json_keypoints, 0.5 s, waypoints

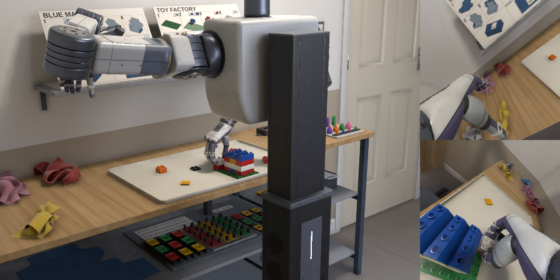R 476 -173 50, 0 0 -100, 0 100 0, 30, tips 14 21 124, 23 66 126, 6 67 125, -10 43 56, -22 41 51. L 380 381 397, 0 0 -100, -100 0 0, 96, tips 15 12 123, 21 -106 124, 4 -106 125, -13 -107 122, -28 -104 102. Base. Camera -1052 956 658, 78 -56 -27, -59 -81 -3
{"right": {"points": [475.6, -173.0, 169.5, 476.2, -197.8, 49.5, 476.0, -147.7, 49.6], "thumb": [14.0, 21.4, 124.5], "index": [23.4, 66.0, 125.8], "middle": [6.0, 66.9, 124.8], "ring": [-10.4, 43.0, 55.8], "little": [-21.9, 41.4, 50.9]}, "left": {"points": [379.6, 380.6, 516.7, 321.6, 380.6, 396.7, 437.6, 380.7, 396.7], "thumb": [15.0, 12.0, 123.1], "index": [21.1, -105.7, 124.2], "middle": [4.0, -106.2, 125.3], "ring": [-12.6, -106.9, 121.5], "little": [-28.2, -104.4, 102.2]}, "base": [0.0, 0.0, 0.000]}

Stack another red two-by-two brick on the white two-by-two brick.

{"right": {"points": [464.3, -225.4, 227.4, 461.3, -260.9, 107.3, 469.0, -189.7, 107.4], "thumb": [15.2, 12.7, 124.3], "index": [23.2, 79.5, 125.4], "middle": [6.0, 79.4, 125.7], "ring": [-10.3, 41.5, 62.8], "little": [-21.1, 40.0, 56.2]}, "left": {"points": [379.6, 380.5, 516.7, 321.6, 380.4, 396.7, 437.6, 380.6, 396.6]}, "base": [0.0, -0.1, 0.000]}
